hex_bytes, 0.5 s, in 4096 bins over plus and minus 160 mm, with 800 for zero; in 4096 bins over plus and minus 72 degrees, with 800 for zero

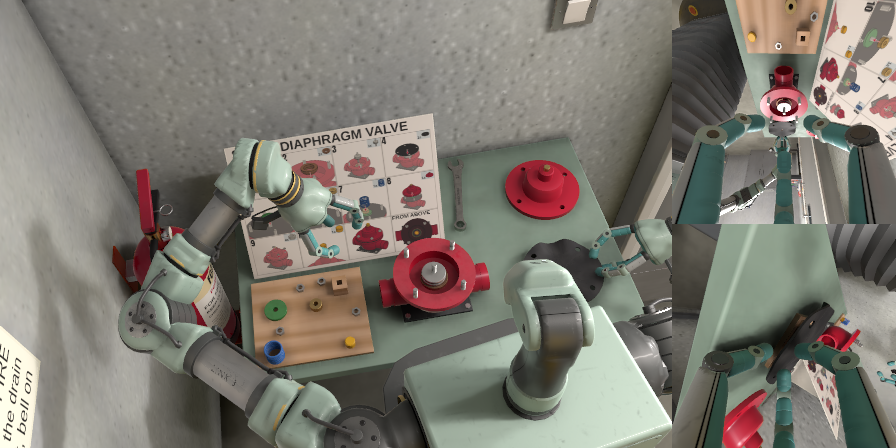R 430 1274 744, -81 57 -10, -57 -82 -6, 29, tips 0 -23 146, 20 11 146, -19 11 146. L -94 1007 682, 45 89 7, -56 22 80, 50, tips 0 34 146, 29 -16 147, -29 -16 147. Camera 1307, -8 82 57, 100 10 0

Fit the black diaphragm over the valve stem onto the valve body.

7FF864882800800800CAF800800800800800800800800800800800800800800800A51800800800800800800800800800
